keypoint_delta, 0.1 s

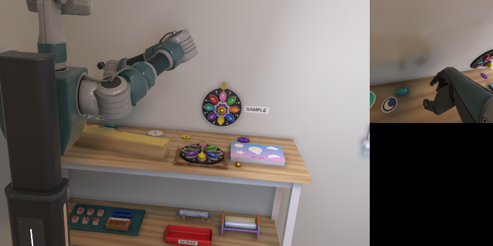R -243 514 1558, -23 95 20, 68 1 73, 24, tips 15 20 124, 15 74 126, 7 44 75, -10 41 66, -22 39 59. Base. Camera 639, 2 34 94, 100 -5 0

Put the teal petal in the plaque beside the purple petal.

R487516521493499485487499501t500501500i500499500m500500500r500500499l500500500
